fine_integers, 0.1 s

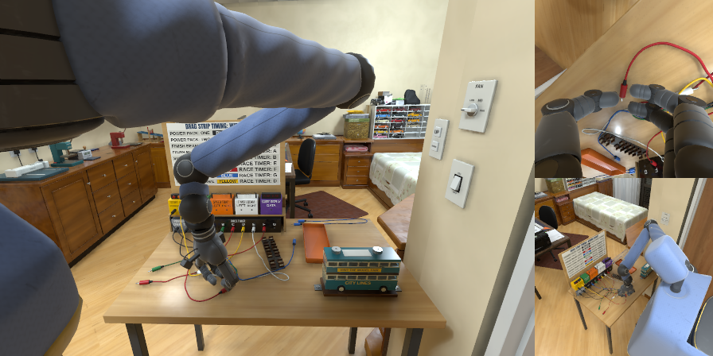R 480 -306 40, 13 -15 -98, 71 71 -1, 14, tips 0 -19 158, 15 17 160, -15 17 160. Base. Camera -122 -425 556, 95 -4 -31, -5 -100 -2
47959,-30624,3953,11306,27343,-1270,1358,0,-1874,15832,1517,1741,15978,-1517,1726,16019,0,0,0

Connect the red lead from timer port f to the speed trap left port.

47951,-30531,2391,12083,28052,-672,1396,0,-1893,15845,1517,1766,15992,-1517,1770,16000,-8,-4,-3
